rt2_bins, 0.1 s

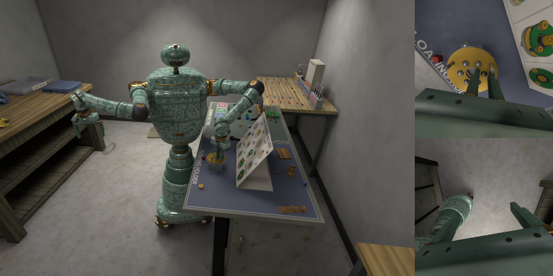R 320 -477 224, 0 0 -100, 0 -100 0, 110. L 421 212 81, 0 0 -100, 82 57 0, 18. Base. Camera 1441 -25 849, -84 14 -52, 15 99 1

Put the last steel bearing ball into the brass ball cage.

0 128 128 128 128 128 128 0 128 128 132 128 128 128 213 128 128 128
